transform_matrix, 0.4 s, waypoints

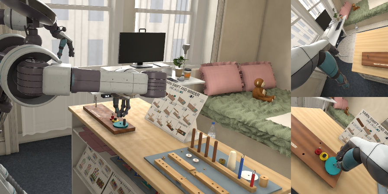R 635 131 104, -1 0 -100, 97 22 -1, 7, tips 21 44 154, 34 70 154, 9 73 155. L 453 576 382, 0 0 -100, -82 -57 0, 119, tips 21 14 152, 30 -130 154, 6 -130 154. Base. Camera -233 -1396 755, 54 79 -29, 84 -54 7
right matrix: -0.224 0.975 -0.005 0.635 0.975 0.224 -0.005 0.131 -0.004 -0.006 -1.000 0.104; gripper: 0.007; thumb: 0.021 0.044 0.154; index: 0.034 0.070 0.154; middle: 0.009 0.073 0.155
left matrix: 0.569 -0.823 -0.001 0.453 -0.823 -0.569 -0.002 0.576 0.001 0.002 -1.000 0.382; gripper: 0.119; thumb: 0.021 0.014 0.152; index: 0.030 -0.130 0.154; middle: 0.006 -0.130 0.154
base: 0.000 0.000 0.000

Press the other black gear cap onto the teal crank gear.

right matrix: -0.223 0.975 -0.004 0.636 0.975 0.223 -0.003 0.131 -0.002 -0.005 -1.000 0.096; gripper: 0.000; thumb: 0.022 0.054 0.151; index: 0.033 0.066 0.153; middle: 0.009 0.067 0.152
left matrix: 0.568 -0.823 0.000 0.453 -0.823 -0.568 -0.003 0.576 0.002 0.002 -1.000 0.382
